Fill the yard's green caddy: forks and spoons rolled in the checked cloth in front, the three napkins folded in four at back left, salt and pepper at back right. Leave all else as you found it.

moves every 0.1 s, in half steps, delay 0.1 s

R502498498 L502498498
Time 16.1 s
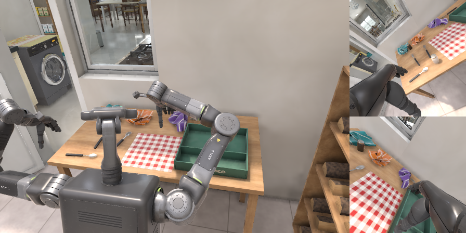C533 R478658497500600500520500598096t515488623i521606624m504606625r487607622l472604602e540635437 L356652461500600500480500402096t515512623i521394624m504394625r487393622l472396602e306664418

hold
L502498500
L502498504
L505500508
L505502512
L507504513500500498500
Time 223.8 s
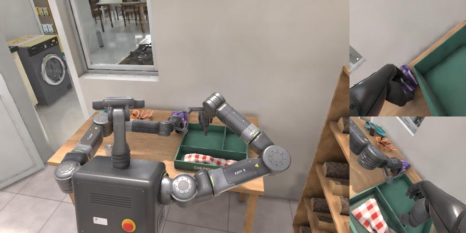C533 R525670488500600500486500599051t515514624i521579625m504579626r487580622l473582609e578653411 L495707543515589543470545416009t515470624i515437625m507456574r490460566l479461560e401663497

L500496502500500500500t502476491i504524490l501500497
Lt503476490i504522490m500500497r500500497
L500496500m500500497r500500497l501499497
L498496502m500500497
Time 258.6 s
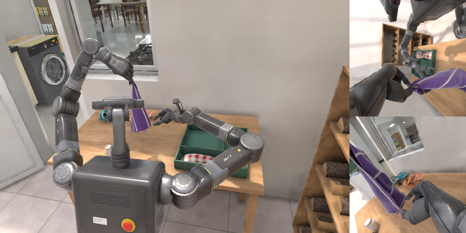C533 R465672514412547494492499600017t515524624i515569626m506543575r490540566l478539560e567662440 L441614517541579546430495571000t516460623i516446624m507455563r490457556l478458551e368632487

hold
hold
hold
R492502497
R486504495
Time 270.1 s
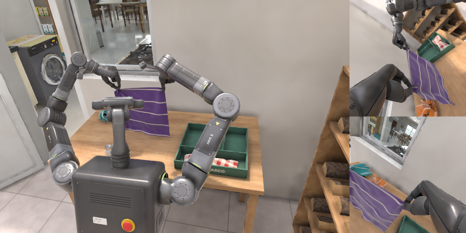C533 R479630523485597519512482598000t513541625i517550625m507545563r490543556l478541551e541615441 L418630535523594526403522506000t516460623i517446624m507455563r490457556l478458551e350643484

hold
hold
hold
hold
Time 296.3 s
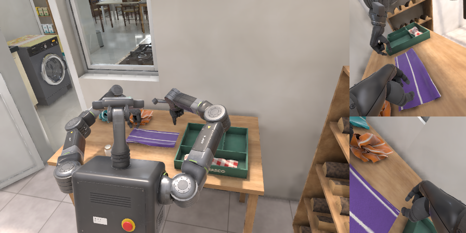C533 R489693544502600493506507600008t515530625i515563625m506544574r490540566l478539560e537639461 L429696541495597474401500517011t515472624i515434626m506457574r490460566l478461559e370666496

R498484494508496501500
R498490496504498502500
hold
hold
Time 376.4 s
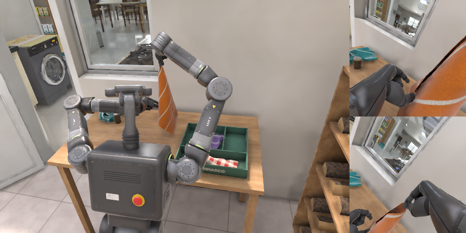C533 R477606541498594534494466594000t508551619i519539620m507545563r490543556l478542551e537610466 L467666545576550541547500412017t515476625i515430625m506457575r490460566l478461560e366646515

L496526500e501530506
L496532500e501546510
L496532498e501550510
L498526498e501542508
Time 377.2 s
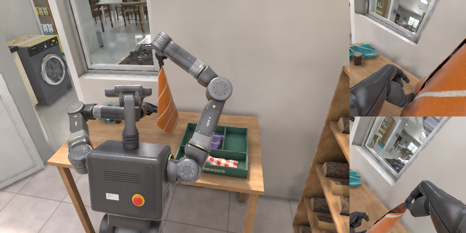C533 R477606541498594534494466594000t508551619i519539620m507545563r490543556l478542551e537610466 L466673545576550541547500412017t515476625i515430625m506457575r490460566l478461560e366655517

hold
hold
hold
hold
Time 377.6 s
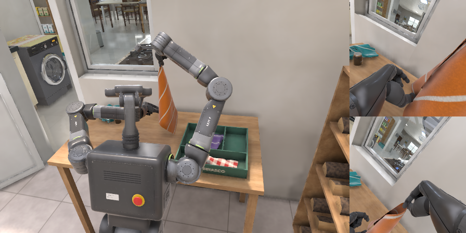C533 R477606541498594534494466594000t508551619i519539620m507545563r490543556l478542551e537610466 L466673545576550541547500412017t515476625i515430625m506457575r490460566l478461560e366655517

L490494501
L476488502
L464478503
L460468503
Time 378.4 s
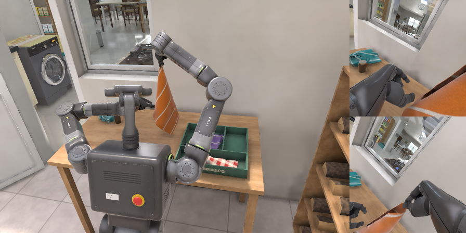C533 R477606541498594534494466594000t508551619i519539620m507545563r490543556l478542551e537610466 L456662547576550541547500412017t515476625i515430625m506457575r490460566l478461560e355651511

L494422495
L499422494
L505426492
L507428491
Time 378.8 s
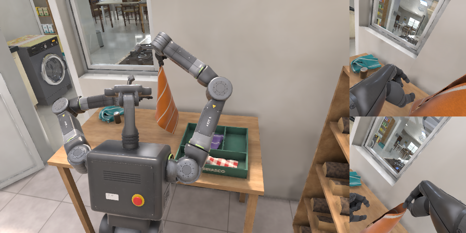C533 R477606541498594534494466594000t508551619i519539620m507545563r490543556l478542551e537610466 L456649546576550541547500412017t515476625i515430625m506457575r490460566l478461560e355646509

L509434491e520464494
L509440491e520464494
L509450491
L507462493
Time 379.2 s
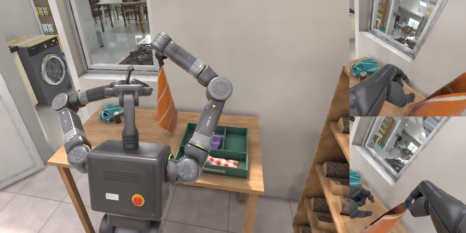C533 R477606541498594534494466594000t508551619i519539620m507545563r490543556l478542551e537610466 L457636545576550541547500412017t515476625i515430625m506457575r490460566l478461560e359638508

L506476496500500500500
hold
hold
hold
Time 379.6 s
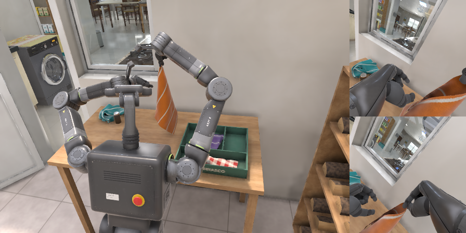C533 R477606541498594534494466594000t508551619i519539620m507545563r490543556l478542551e537610466 L458634544576550541547500412017t515476625i515430625m506457575r490460566l478461560e360636508

hold
L500498498
hold
hold
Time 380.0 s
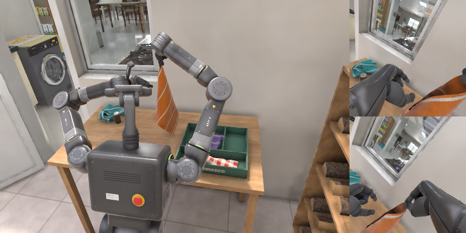C533 R477606541498594534494466594000t508551619i519539620m507545563r490543556l478542551e537610466 L458634544576550541547500412017t515476625i515430625m506457575r490460566l478461560e360636508

hold
hold
hold
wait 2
L508486497502500496500
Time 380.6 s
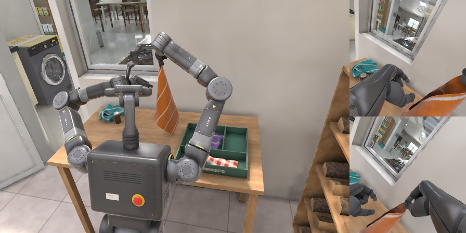C533 R477606541498594534494466594000t508551619i519539620m507545563r490543556l478542551e537610466 L458634544576550541547500412017t515476625i515430625m506457575r490460566l478461560e360636508

L516476499505502490500
L526464498509504485500
L530460497510504481500
L528460498509504483500
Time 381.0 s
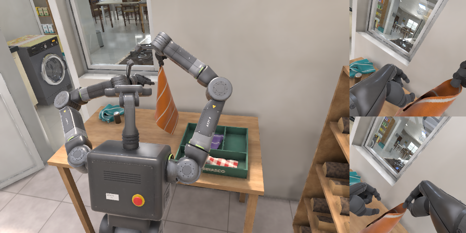C533 R477606541498594534494466594000t508551619i519539620m507545563r490543556l478542551e537610466 L462628545581541542546500411017t515476625i515430625m506457575r490460566l478461560e362636509

L524466498507504485500
L522480500505502492500e514496505
L520494500e514496505
L524504502e521496506
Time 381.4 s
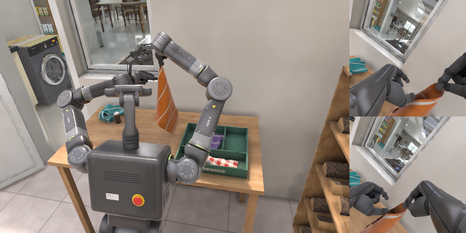C533 R477606541498594534494466594000t508551619i519539620m507545563r490543556l478542551e537610466 L466624545584534542545500410017t515476625i515430625m506457575r490460566l478461560e365635510

L528508502
L528508502
L520508502
L510520501498500504500
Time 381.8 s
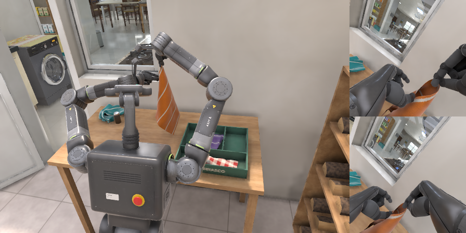C533 R477606541498594534494466594000t508551619i519539620m507545563r490543556l478542551e537610466 L471625546584535542545500410017t515476625i515430625m506457575r490460566l478461560e369635512

L500534504497498506500
L494544504495498510500
L493546507495498510500e492512503
L492546505495498510500
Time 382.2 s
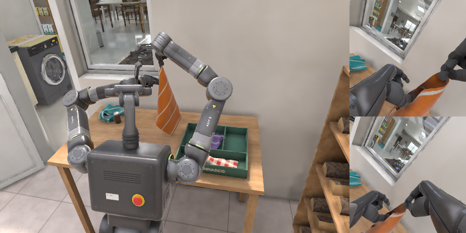C533 R477606541498594534494466594000t508551619i519539620m507545563r490543556l478542551e537610466 L471634547582540542545500411017t515476625i515430625m506457575r490460566l478461560e370638513

L492546505495498510500
L492550503495498508500
L492554501497498506500
L492558499497498506500e492520505
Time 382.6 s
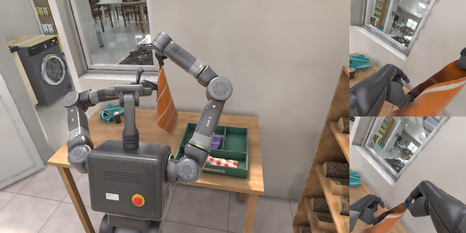C533 R477606541498594534494466594000t508551619i519539620m507545563r490543556l478542551e537610466 L469644548579546541547500412017t515476625i515430625m506457575r490460566l478461560e368641514

L492558499
L492556499498500504500
L492558499498500504500
L494550497498498504500
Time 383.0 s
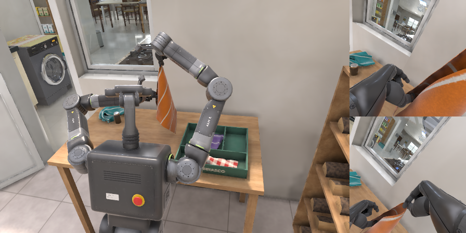C533 R477606541498594534494466594000t508551619i519539620m507545563r490543556l478542551e537610466 L468654548577549541547500412017t515476625i515430625m506457575r490460566l478461560e367644514

L496542496
L496534494e496516502
L496534496e492514501
L496534494
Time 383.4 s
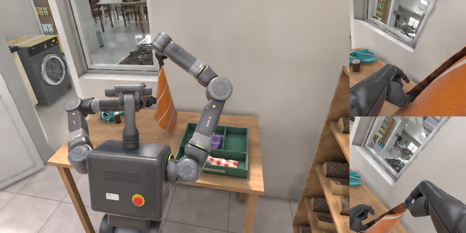C533 R477606541498594534494466594000t508551619i519539620m507545563r490543556l478542551e537610466 L467663548576550541548500412017t515476625i515430625m506457575r490460566l478461560e366649515

L496536494
L496538496
L496532496
L498520496
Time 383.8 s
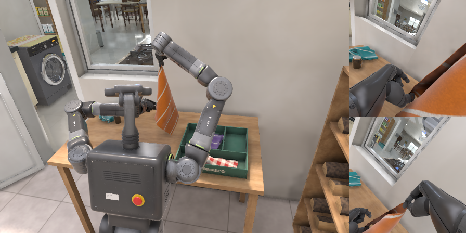C533 R477606541498594534494466594000t508551619i519539620m507545563r490543556l478542551e537610466 L466670547576550541548500412017t515476625i515430625m506457575r490460566l478461560e365652516

hold
hold
hold
hold
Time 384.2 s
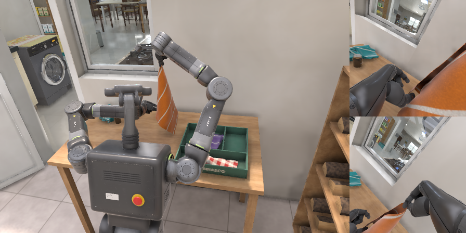C533 R477606541498594534494466594000t508551619i519539620m507545563r490543556l478542551e537610466 L466672547576550541548500412017t515476625i515430625m506457575r490460566l478461560e365654516

hold
hold
hold
L500498498
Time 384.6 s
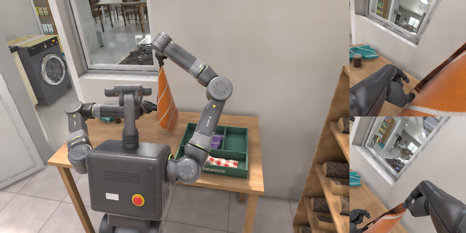C533 R477606541498594534494466594000t508551619i519539620m507545563r490543556l478542551e537610466 L466672547576550541548500412017t515476625i515430625m506457575r490460566l478461560e365654516

hold
hold
hold
hold
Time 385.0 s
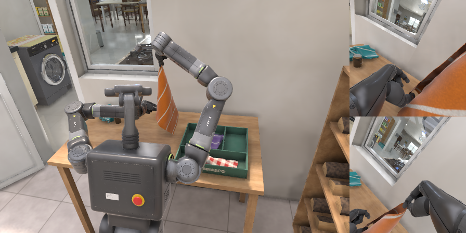C533 R477606541498594534494466594000t508551619i519539620m507545563r490543556l478542551e537610466 L465672547576550541548500412017t515476625i515430625m506457575r490460566l478461560e365654516

hold
hold
hold
hold
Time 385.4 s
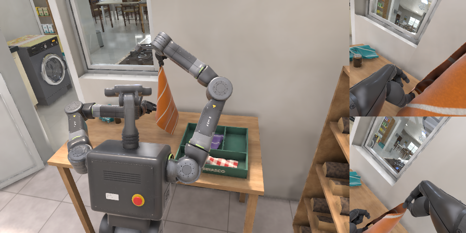C533 R477606541498594534494466594000t508551619i519539620m507545563r490543556l478542551e537610466 L465672547576550541548500412017t515476625i515430625m506457575r490460566l478461560e365654516

hold
hold
hold
hold
hold
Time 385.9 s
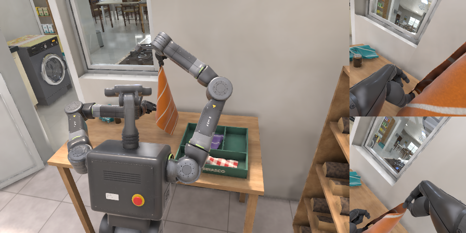C533 R477606541498594534494466594000t508551619i519539620m507545563r490543556l478542551e537610466 L465672547576550541548500412017t515476625i515430625m506457575r490460566l478461560e365654516

hold
hold
hold
hold
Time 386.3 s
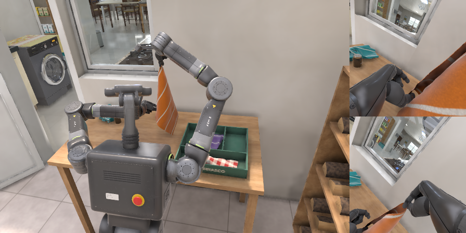C533 R477606541498594534494466594000t508551619i519539620m507545563r490543556l478542551e537610466 L465672547576550541548500412017t515476625i515430625m506457575r490460566l478461560e365654516

hold
hold
hold
hold
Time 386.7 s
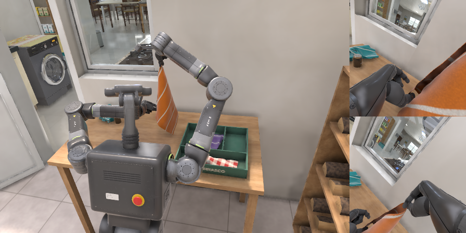C533 R477606541498594534494466594000t508551619i519539620m507545563r490543556l478542551e537610466 L465672547576550541548500412017t515476625i515430625m506457575r490460566l478461560e365654516

hold
hold
hold
hold
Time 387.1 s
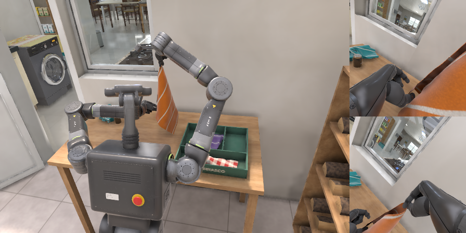C533 R477606541498594534494466594000t508551619i519539620m507545563r490543556l478542551e537610466 L465672547576550541548500412017t515476625i515430625m506457575r490460566l478461560e365654516

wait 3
L502500496t500498499i499502500
L501500494t501495499i500502500m500500499
L501500492t501490498i501506499m500500498r500499499l501499498
L501500492t500496500i500503500m500499500r500500501l501500500
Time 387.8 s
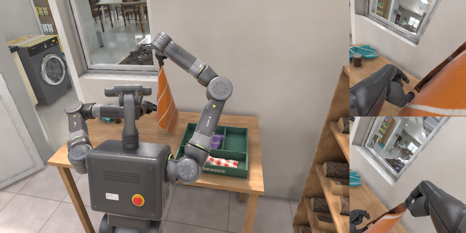C533 R477606541498594534494466594000t508551619i519539620m507545563r490543556l478542551e537610466 L466672547576550541548500412011t515471624i516433625m506457574r490460565l479461559e365654516

L501500492t500498501i500503501m500500501r500500501
L501502492t499500501i499502501l500500501
L499500492t500498500i500504500
L499500492t500496500i501506500
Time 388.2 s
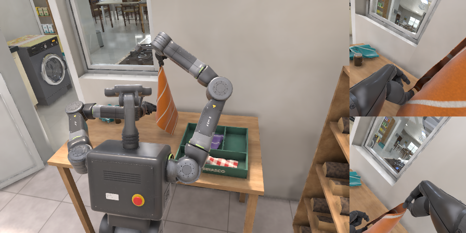C533 R477606541498594534494466594000t508551619i519539620m507545563r490543556l478542551e537610466 L466673545576550541548500412007t515468624i515436626m506457574r490460566l479461560e365655516

L501500492t500496500i501506500
L501500492t500496500i501506500
L501500492t500496500i500506500
L499500494t500496500i500506500
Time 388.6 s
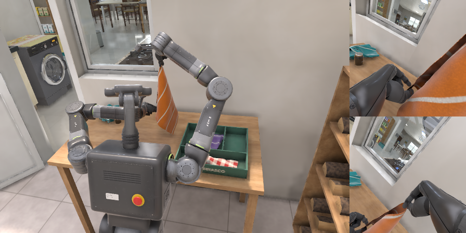C533 R477606541498594534494466594000t508551619i519539620m507545563r490543556l478542551e537610466 L466673544576550541548500412000t515464624i516443626m506457574r490460566l479461560e366655516

Lt499496500i500506499
Lt500496500i501507498
Lt500495500i501506498
Lt500494500
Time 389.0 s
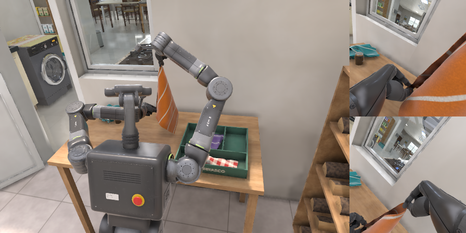C533 R477606541498594534494466594000t508551619i519539620m507545563r490543556l478542551e537610466 L466674544576550541548500412000t515461625i516448626m506457574r490460566l479461560e366655516

Lt500498499i501505499
Lt501494498i501503499
Lt501489496i501509497m500500498r500500498l500500498
L502498496t502483494i502514495m500500497r500500497
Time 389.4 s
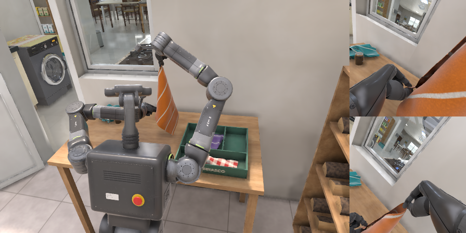C533 R477606541498594534494466594000t508551619i519539620m507545563r490543556l478542551e537610466 L466674544576550541548500412000t515461625i517448626m506457574r490460566l479461560e366655516

Lt502482494i503516494m500500497l501500497
Lm500500497r500500497
L500498498m500500497r500500497l501499497
Lm500500497
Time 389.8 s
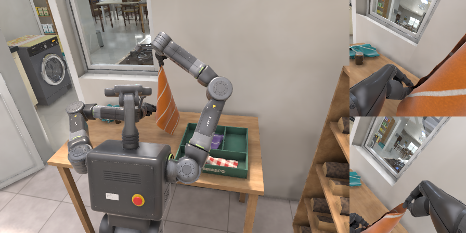C533 R477606541498594534494466594000t508551619i519539620m507545563r490543556l478542551e537610466 L466674544576550541548500412000t514457624i523450626m506457570r491460563l479461557e366655516

R502498498 L494494501500502502500t504486495m500500497r500500497l500500498
R504500498500496500500 L488490503500506504500t505487496m500500497l500500498
R508502499500494498500 L483486507501508506500m500500497r499500497l500500498
R510504501500492498500 L481486508501508506500m500500497l500499498
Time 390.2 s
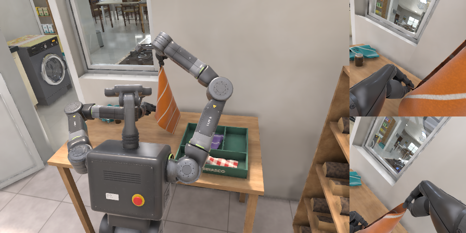C533 R478606541498594534493466594000t508551619i519539620m507545563r490543556l478542551e538610466 L465673544576551540546501411000t511452623i524453625m506456567r491460559l479460554e364655516

R510504503500492498500 L477484510503510508500t506489496i496512494m500500497r500499498l500499498
R510504503498490498500 L475482510503512510500
R510504501498488496500 L473480512503512510500m500499498l500499499
R512506503498488496500 L471478514503512510500r499499499
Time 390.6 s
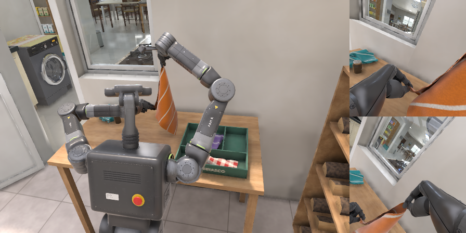C533 R480608542497595532486468594000t508551619i519539620m507545563r490543556l478542551e540612467 L459670547576556535539505408000t507451622i518452625m506455565r491459557l479459552e356654511

R514506503500488496500 L469478515503514512500t509489497m501500498l500499499
R514506505500486496500 L467478517501516514500r499499499
R514506505498486496500 L465476517501516514500r500498499
R514506505498486496500 L465474517503516514500
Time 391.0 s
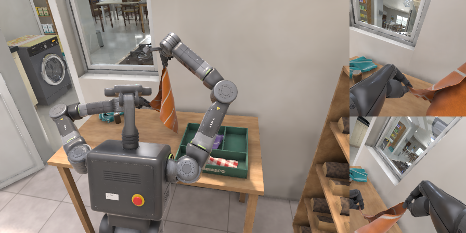C533 R482609543497595532477469592000t508551619i519539620m507545563r490543556l478542551e542614468 L454667549574561529530508405000t507451622i518453624m507454564r490458556l478458551e350653508

R514506505498484496500 L463474517503518514500
R514508505498484496500 L463474517503518514500
R515512507498484496500 L461470519503518516500
R514512505498484496500 L463468519503518516500
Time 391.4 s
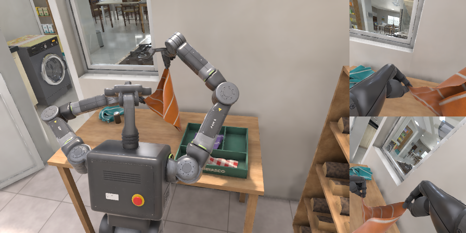C533 R484611545497595530467471590000t508551619i519538620m507545563r490543556l478542551e544617469 L447662553571567522518512402000t507451622i518453624m507454564r490457556l478458551e343652502

R512514505498482496500 L465466519503518516500e482488481
R513514507498482496500 L465466517503520516500e487486483
R511518507498482496500 L465464517503520516500
R511518507498482496500 L467462517503520516500
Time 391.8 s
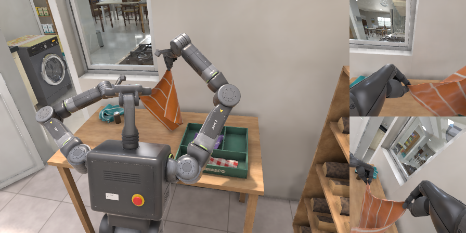C533 R487614546496596527456474586000t508552619i519538619m507545563r490543556l478542551e546621471 L439657557566574514504515401000t507451622i518453624m507454564r490457556l478458551e339650498

R507520507498482496500 L471462516503518516500
R507518509498484496500 L473462516503518516500
R505520508498484496500 L475460516503518516500
R505520508499484494500 L475462516503518516500
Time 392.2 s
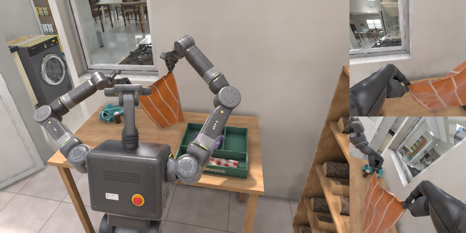C533 R488619549496597525445477580000t508552619i519538619m507545563r490543556l478542551e547625473 L433649560559581507489517402000t507451622i518453624m507454564r490457556l478458551e338648497

R503520508499484494500 L477460514503518516500
R501520508498484496500 L479462512503518516500
R499520508498484496500 L483462511503518514500
R499520508498486496500e495512510 L485464511503516514500
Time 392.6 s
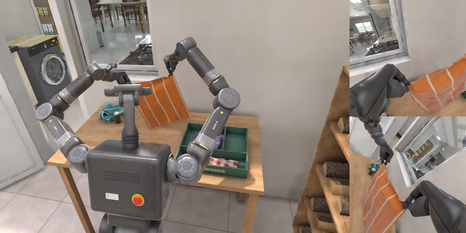C533 R488623550496597524437479575000t508552619i519537619m507545563r490543556l478542551e547627475 L428643563552586502477517404000t507451622i518453624m507454564r490457556l478458551e340646498

R499520508498486496500e495508508 L485464511503514512500e523478510
R497518506498488498500 L487466511503514512500
R496514504500488498500 L489468509503514512500
R494514504500490496500 L493472507503512512500
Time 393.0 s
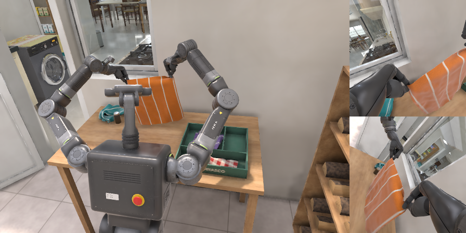C533 R487627552496597522430482569000t508552619i519537619m507545563r490543556l478542551e546629477 L425637565545589499466516407000t507451622i518453624m507454564r490457556l478458551e344642500

R497514506500490496500 L493474507501510510500
R497514506498490498500 L494474504501510508500
R496510504498492498500 L496478504501508508500
R496508502500494498500 L498480502502508506500
